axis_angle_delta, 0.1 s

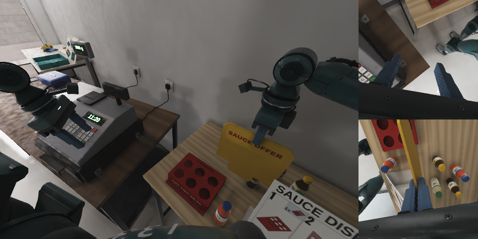R 452 -68 320, 0 -1 -100, 95 -30 0, 2. L 276 429 305, 20 -28 -94, -84 -54 -2, 61. Base. Camera 108 33 627, 71 30 -64, 39 -92 0

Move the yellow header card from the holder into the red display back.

right position: 2.1 6.4 0.1; rotation: 0.73 -0.35 0.58 0.8; gripper: 0.0
left position: 0.0 0.0 0.1; rotation: -0.85 0.51 -0.07 0.1
